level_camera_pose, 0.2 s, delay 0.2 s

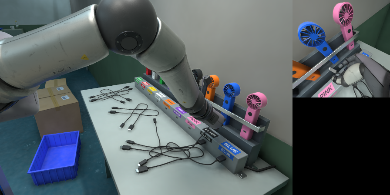R 238 337 551, 17 49 85, 79 45 -42, 17, tips 12 19 104, 13 60 106, 5 36 62, -8 33 56. Base. Camera 1269, 0 43 90, 100 -1 0
R560584388517549585579545458017t500500500i500500500m500500500r500500500 B500500500

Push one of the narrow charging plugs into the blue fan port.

R559586390544567560576508436017t500499500r500500499
